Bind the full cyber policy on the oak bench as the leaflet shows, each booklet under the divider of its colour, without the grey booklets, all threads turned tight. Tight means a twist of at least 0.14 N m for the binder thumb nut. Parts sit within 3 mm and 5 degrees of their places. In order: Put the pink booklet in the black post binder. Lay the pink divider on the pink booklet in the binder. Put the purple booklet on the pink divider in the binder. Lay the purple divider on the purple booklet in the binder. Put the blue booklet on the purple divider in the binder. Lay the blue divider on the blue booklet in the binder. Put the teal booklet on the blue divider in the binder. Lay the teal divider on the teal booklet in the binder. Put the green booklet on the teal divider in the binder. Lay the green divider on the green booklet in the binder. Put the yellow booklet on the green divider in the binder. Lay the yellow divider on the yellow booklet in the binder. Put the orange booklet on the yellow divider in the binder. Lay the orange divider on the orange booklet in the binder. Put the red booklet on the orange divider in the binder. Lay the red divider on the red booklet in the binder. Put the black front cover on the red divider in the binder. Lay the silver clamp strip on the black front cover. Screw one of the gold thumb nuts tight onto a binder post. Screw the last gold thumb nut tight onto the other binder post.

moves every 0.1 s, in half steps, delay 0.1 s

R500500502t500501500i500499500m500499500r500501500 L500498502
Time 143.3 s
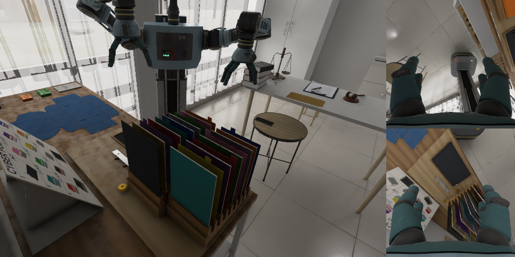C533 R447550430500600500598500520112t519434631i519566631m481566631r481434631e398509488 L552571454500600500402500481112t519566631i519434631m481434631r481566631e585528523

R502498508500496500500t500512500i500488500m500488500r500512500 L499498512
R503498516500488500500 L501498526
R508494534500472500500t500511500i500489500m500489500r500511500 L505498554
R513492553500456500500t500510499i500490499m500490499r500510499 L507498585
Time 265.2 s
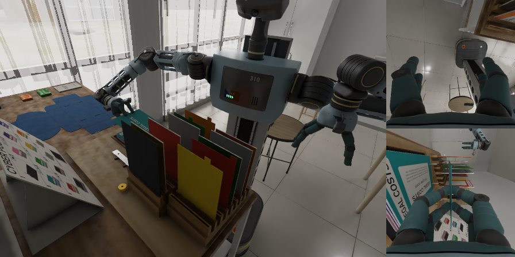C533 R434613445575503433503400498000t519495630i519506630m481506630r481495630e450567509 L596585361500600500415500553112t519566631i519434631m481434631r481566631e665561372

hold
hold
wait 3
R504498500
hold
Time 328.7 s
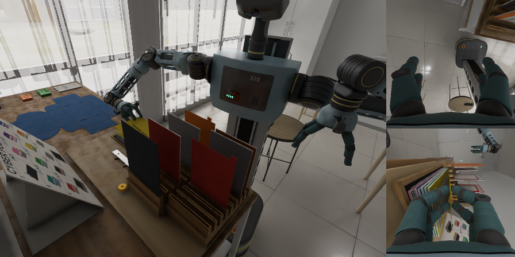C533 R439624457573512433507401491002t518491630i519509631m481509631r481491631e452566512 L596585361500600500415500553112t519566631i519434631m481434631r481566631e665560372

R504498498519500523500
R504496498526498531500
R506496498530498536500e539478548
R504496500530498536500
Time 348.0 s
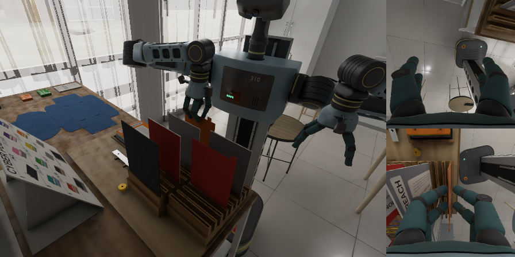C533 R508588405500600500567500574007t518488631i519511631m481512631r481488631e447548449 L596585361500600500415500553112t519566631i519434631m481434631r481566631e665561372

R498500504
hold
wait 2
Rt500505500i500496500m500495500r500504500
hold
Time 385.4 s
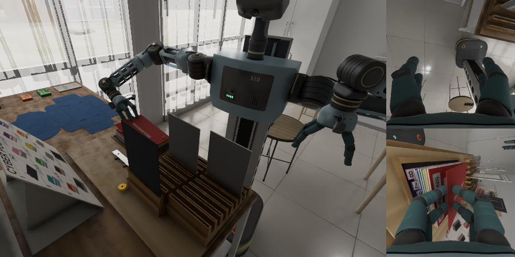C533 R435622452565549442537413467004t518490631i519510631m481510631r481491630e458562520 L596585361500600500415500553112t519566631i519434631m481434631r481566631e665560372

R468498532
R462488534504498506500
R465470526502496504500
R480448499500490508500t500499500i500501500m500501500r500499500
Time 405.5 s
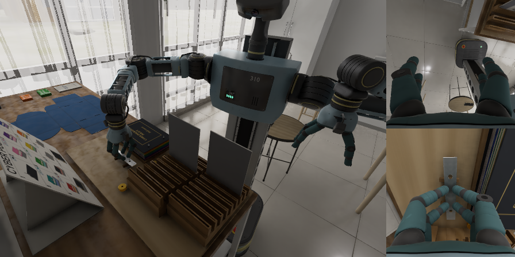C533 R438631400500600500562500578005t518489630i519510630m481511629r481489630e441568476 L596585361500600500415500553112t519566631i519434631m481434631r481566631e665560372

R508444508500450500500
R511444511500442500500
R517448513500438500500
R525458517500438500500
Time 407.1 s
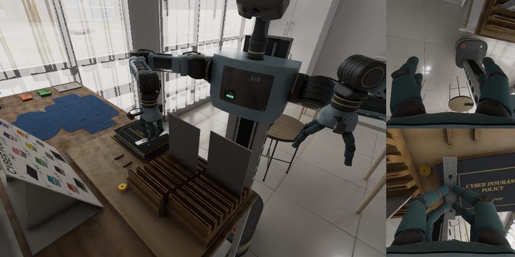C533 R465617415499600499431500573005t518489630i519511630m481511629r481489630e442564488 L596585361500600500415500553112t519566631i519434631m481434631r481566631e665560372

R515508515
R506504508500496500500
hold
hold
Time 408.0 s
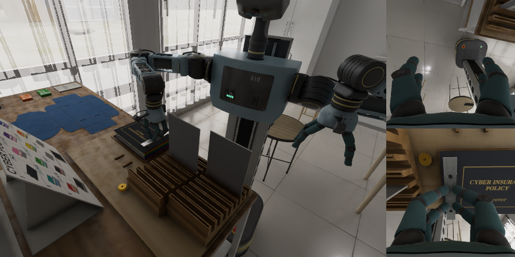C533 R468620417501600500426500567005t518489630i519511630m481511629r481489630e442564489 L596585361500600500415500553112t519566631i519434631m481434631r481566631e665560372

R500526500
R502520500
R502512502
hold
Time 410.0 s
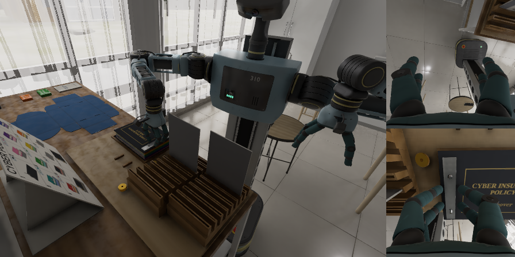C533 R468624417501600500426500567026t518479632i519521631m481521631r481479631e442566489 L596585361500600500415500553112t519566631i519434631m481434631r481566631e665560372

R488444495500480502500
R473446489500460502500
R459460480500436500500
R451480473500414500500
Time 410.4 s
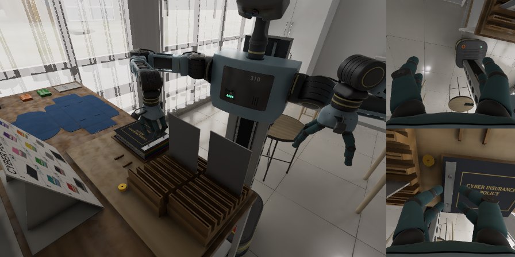C533 R465615415500600500416500554026t518479632i519521631m481521631r481479631e442564488 L596585361500600500415500553112t519566631i519434631m481434631r481566631e665560372

R460492464498400500500
R482498457496396500500
R509498450496394500500e493498450
R529500445496394500500e493496442
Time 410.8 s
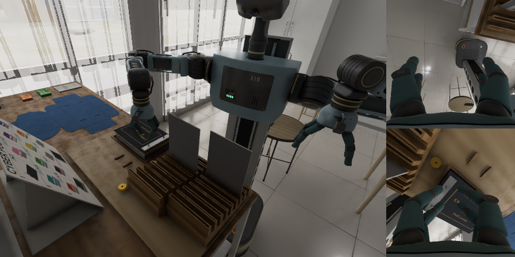C533 R459613409501600500400501498026t518479632i519521631m481521631r481479631e441564484 L596585361500600500415500553112t519566631i519434631m481434631r481566631e665560372

R539504444496396500500
R541510446496402500500
R534530456496420498500
R526556469496444498500
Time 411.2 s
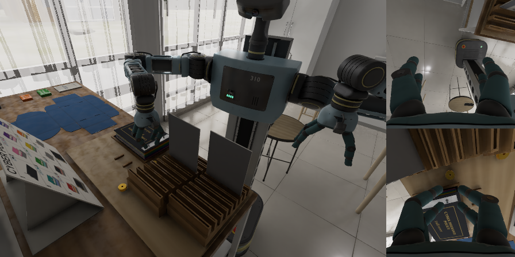C533 R465615398502600499420501440026t518479632i519521631m481521631r481479631e441564473 L596585361500600500415500553112t519566631i519434631m481434631r481566631e665560372

R515568483496468500500
R508564494
R504544500
hold
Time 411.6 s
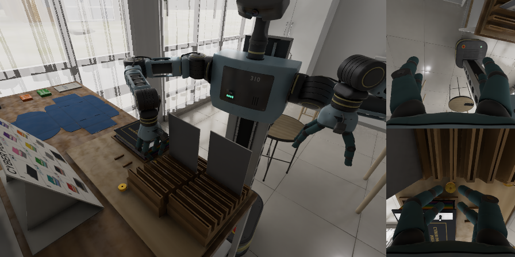C533 R468626395502600498433500425026t518479632i519521631m481521631r481479631e441568468 L596585361500600500415500553112t519566631i519434631m481434631r481566631e665560372

R500508502
hold
hold
hold
R500506502t500504499i500497499m500497499r500503499
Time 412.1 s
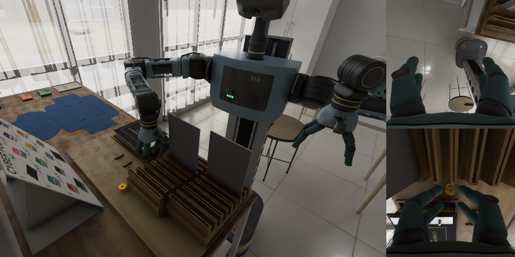C533 R468628395502600498433500426026t518479632i519521631m481521631r481479631e441569468 L596585361500600500415500553112t519566631i519434631m481434631r481566631e665560372

R500514502t500510497i500487496m500487496r500513496
R502524504t500504499i500495499m500496499r500505499
R502530504t500510496i500486495m500486495r500514495
R502534504t500500501i500500501m500500501r500500501
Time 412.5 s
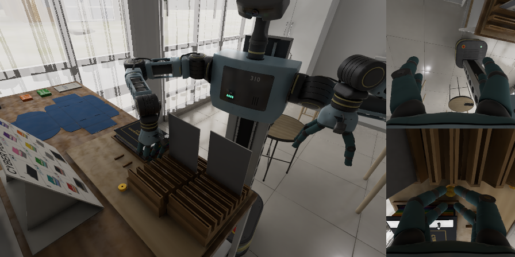C533 R468630395502600498433500426012t518485630i519514629m481514629r481486629e441569468 L596585361500600500415500553112t519566631i519434631m481434631r481566631e665560372

R500532502t500497501i500504502m500504502r500496502
R500524502
R500518502t500496501
Rm500502501
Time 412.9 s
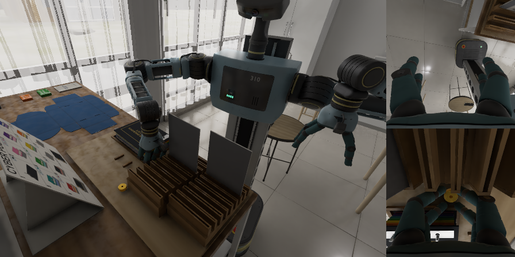C533 R468636395502600498433500426015t518484630i519515630m481516630r481485630e441571468 L596585361500600500415500553112t519566631i519434631m481434631r481566631e665560372

hold
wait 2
Rt500504500i500496500m500496500r500504500
hold
Rt500504500m500496500r500504500
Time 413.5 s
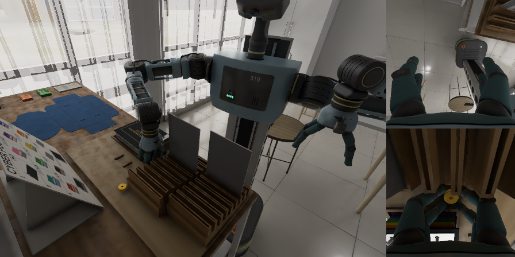C533 R468637395502600498433500426016t518483631i519516631m481516631r481484631e441572468 L596585361500600500415500553112t519566631i519434631m481434631r481566631e665560372

Rt500504500i500496500m500496500r500504500
Rt500504500i500496500m500496500r500504500
Rt500504500i500496500m500496500r500504500
Rt500505500i500496500m500496500r500504500
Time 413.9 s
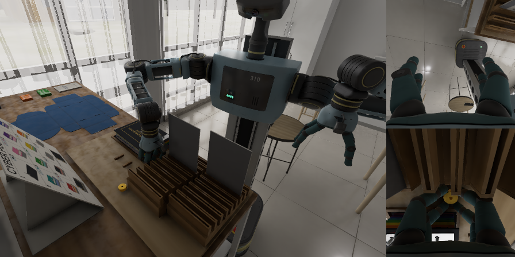C533 R468637395502600498433500426007t518489631i519512631m481512631r481489631e441572468 L596585361500600500415500553112t519566631i519434631m481434631r481566631e665560372

Rt500505500i500495500m500496500r500504500
Rt500499500i500501500m500498500r500504500
Rt500501499i500498499m500498499r500501499
Rt500504499i500494498m500494498r500505498
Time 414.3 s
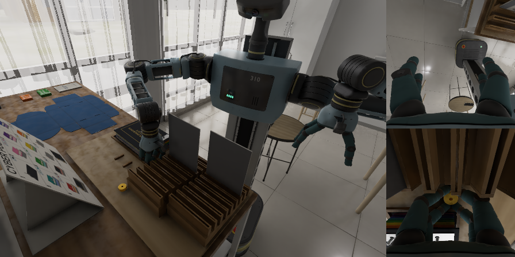C533 R468637395502600498433500426001t519492631i519509631m481509631r481492631e441572468 L596585361500600500415500553112t519566631i519434631m481434631r481566631e665560372

Rt500505499
R502492500
R500476502
R500448502
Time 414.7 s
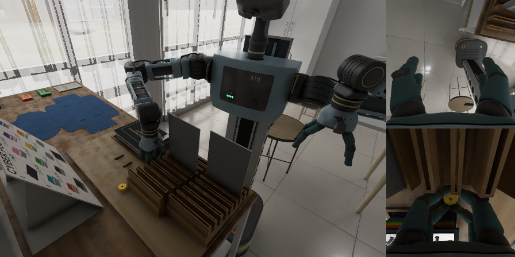C533 R468636395502600498433500426000t519494631i519507631m481507631r481493631e441572468 L596585361500600500415500553112t519566631i519434631m481434631r481566631e665560372

R498416504i500496498e496464506
R491398510500492500500e495458512
R481398521502480500500e497464522
R464420540504460502500
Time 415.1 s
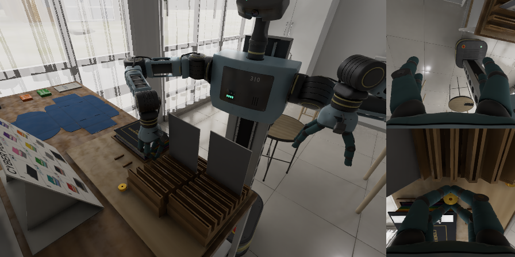C533 R467624396502600497434499425000t519494631i519507631m481507631r481493631e441567470 L596586361500600500415500553112t519566631i519434631m481434631r481566631e665561372

R445452559504434504500
R448480571504416504500
R474498573502410504500
R503508558502424502500r500504498
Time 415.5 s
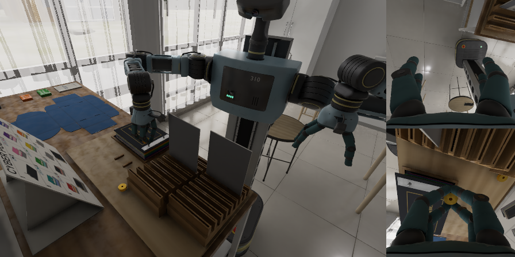C533 R460614404501600499463499407000t519494631i519507631m481507631r481493631e441564479 L596585361500600500415500553112t519566631i519434631m481434631r481566631e665560372

R520512539502446502500
R521512521502468500500
hold
hold
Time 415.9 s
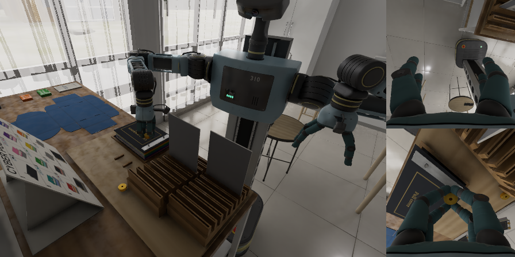C533 R461615412500600499499499400000t519494631i519507631m481507631r481493630e442564486 L596585361500600500415500553112t519566631i519434631m481434631r481566631e665560372

R502500502
hold
hold
R511500511500494500500
R523502521500488500500
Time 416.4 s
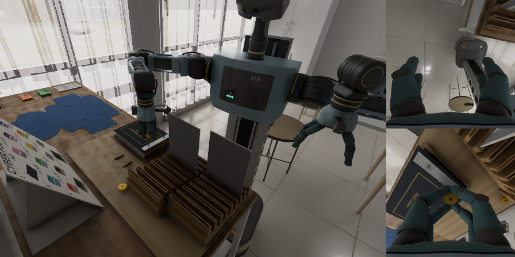C533 R462616412500600500501500400000t519494631i519507631m481507631r481493630e442564486 L596585361500600500415500553112t519566631i519434631m481434631r481566631e665560372

R538504536500480500500
R550506547500476500500
R553510551500472500500
R551512549500474500500
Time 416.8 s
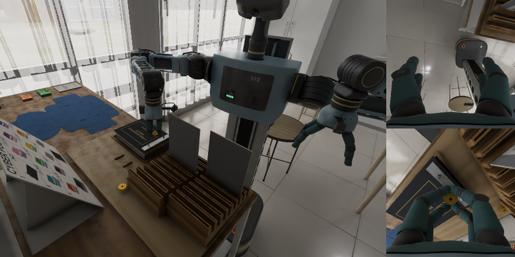C533 R469617419500600500514500401000t519494631i519507631m481507631r481493630e442564490 L596585361500600500415500553112t519566631i519434631m481434631r481566631e665560372

R536516536502480500500
R523518521
R509520511
R504518504500498498500
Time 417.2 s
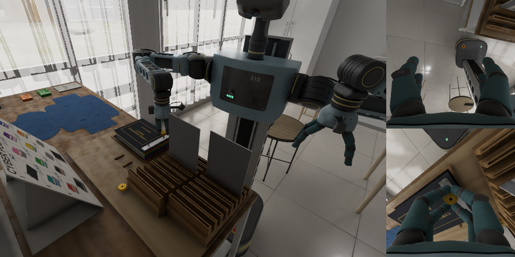C533 R475620424500600500524500403000t519494631i519507631m481507631r481493630e443565494 L596585361500600500415500553112t519566631i519434631m481434631r481566631e665560372

R500514502
R500510502
hold
hold
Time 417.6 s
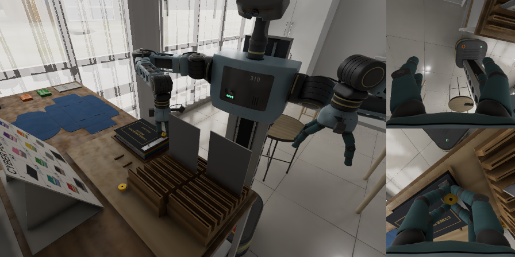C533 R475622424500600500525500403000t519494631i519507631m481507631r481494630e444565494 L596585361500600500415500553112t519566631i519434631m481434631r481566631e665560372

hold
R500502502500546500500r500504499
R500500502500592500500
R500500502500626500500
R500502502500634500500
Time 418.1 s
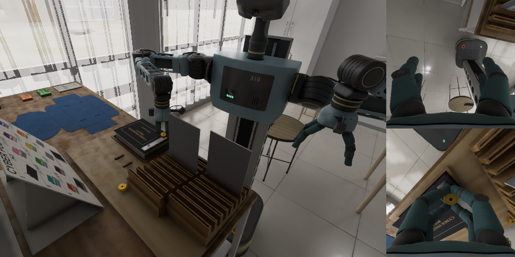C533 R475622424500600500502500400000t519494631i519507631m481507631r481494630e444566494 L596585361500600500415500553112t519566631i519434631m481434631r481566631e665560372

R500502502500636500500
R500500502500636500500e498496500
R500500502500636500500
R500500502500636500500
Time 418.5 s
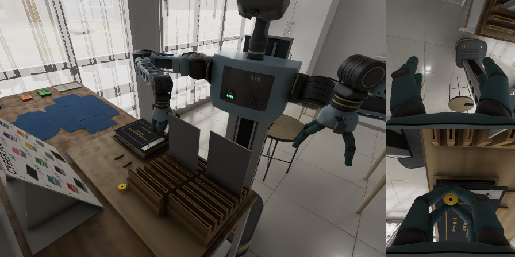C533 R475623424500600500428500430000t519494631i519507630m481507631r481494631e444566494 L596585361500600500415500553112t519566631i519434631m481434631r481566631e665560372

R500500502500636500500
R500500502500636500500
R500502502500634500500
R500502502502634500500
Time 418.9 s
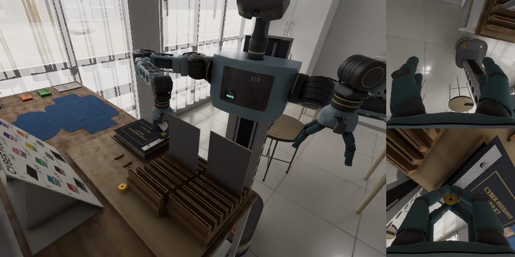C533 R475623424500600500400501506000t519494631i519507630m481507631r481494631e444566494 L596585361500600500415500553112t519566631i519434631m481434631r481566631e665560372

R500500502502636500500
R500500502502636500500e498496498
R500500502500636502500
R500500502500636502500
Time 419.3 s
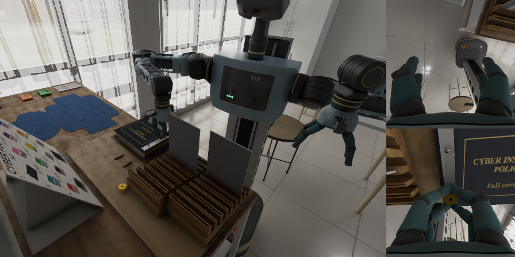C533 R475623424501600500437500577000t519494631i519507630m481507631r481494631e444566494 L596585361500600500415500553112t519566631i519434631m481434631r481566631e665560372

R500500502500636502500
R500500502500636500500
R500500502500636500500
R500500504500636500500
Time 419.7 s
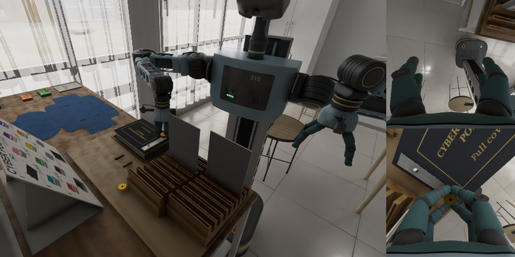C533 R475623424500600500514500599000t519493631i519507630m481507631r481494631e444566494 L596585361500600500415500553112t519566631i519434631m481434631r481566631e666560372

R500500502500634500500
R500500502500634500500
R500500502500636500500e498496498
R500500502500636500500m500495498
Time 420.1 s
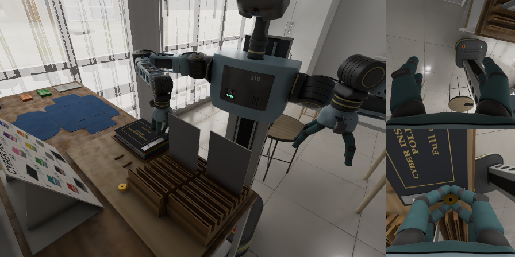C533 R475623424500600500582500557000t519493631i519507630m481507631r481494631e444566494 L596585361500600500415500553112t519566631i519434631m481434631r481566631e666560372

R502500502500636500500
R502500502500636500500
R502500502500636498500
R500500502500628498500
